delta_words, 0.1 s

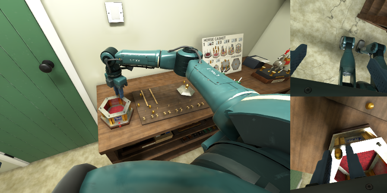R -140 387 427, 1 100 0, 76 -1 -65, 26. L -364 251 28, -1 100 0, 87 0 49, 110. Base. Head -29 43. Camera 484, 0 69 73, 100 0 0

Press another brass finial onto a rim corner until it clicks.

R right 2 up 20 away 1 tipaway 0 B500500500
